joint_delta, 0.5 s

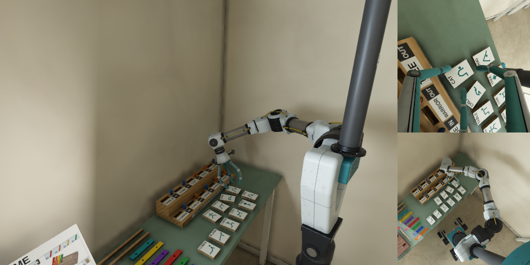R joints 88 32 -112 71 105 -90 -98, 565 -290 53, -41 -10 -91, -65 73 21, 73, tips 0 -43 199, 37 22 200, -37 21 199. Torso joints 391. Base. Camera -147 762 847, 64 -68 -35, -73 -68 0

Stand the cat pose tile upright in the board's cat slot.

R473486503470489514488497t500503500i498498500m502499500 B500500500
